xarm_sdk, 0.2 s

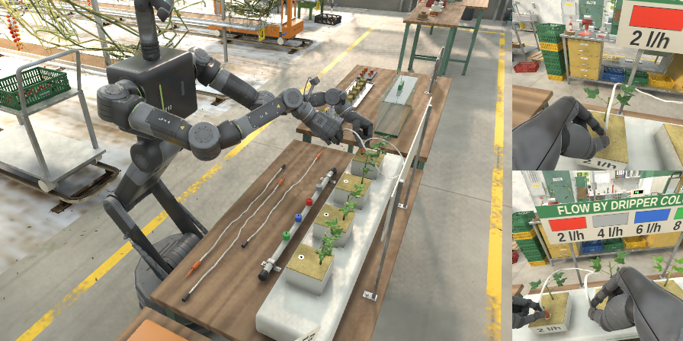R 651 140 276, 25 59 -77, 92 -38 0, 0, tips 15 37 125, 17 54 126, 6 44 68, -10 41 61, -21 40 55. L 707 303 172, 28 -59 -76, -91 -42 0, 0, tips 20 -38 125, 17 -56 126, 6 -44 69, -10 -41 62, -22 -40 56. Base. Camera 953 -1012 917, -40 73 -56, 88 47 -1
right.set_servo_cartesian([650.6, 139.8, 276.0, 179.7, -39.9, 67.6])
right.set_gripper_position(0)
right.move_thumb(14.9, 37.4, 124.7)
right.move_index(16.8, 54.1, 126.3)
right.move_middle(6.4, 43.8, 68.1)
right.move_ring(-10.3, 40.7, 60.6)
right.move_little(-21.2, 40.2, 54.8)
left.set_servo_cartesian([706.8, 303.4, 172.1, -179.7, -40.6, -65.3])
left.set_gripper_position(0)
left.move_thumb(19.7, -37.8, 125.1)
left.move_index(16.5, -55.8, 126.0)
left.move_middle(6.4, -44.0, 69.4)
left.move_ring(-10.0, -40.8, 61.8)
left.move_little(-21.7, -40.1, 55.8)
base.move(0.0, 0.0, 0.0)

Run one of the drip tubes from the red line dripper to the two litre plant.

right.set_servo_cartesian([651.5, 140.0, 275.5, 179.8, -39.9, 67.6])
right.set_gripper_position(4)
right.move_thumb(15.7, 46.7, 121.9)
right.move_index(18.1, 44.5, 123.2)
right.move_middle(6.4, 43.8, 68.5)
right.move_ring(-10.5, 40.8, 60.5)
right.move_little(-20.6, 40.2, 54.6)
left.set_servo_cartesian([705.1, 301.2, 160.2, -181.0, -39.6, -64.6])
left.move_thumb(15.9, -48.2, 121.8)
left.move_index(17.5, -47.3, 122.4)
left.move_middle(6.4, -44.0, 68.8)
left.move_ring(-10.5, -41.0, 61.6)
left.move_little(-21.4, -40.1, 55.9)
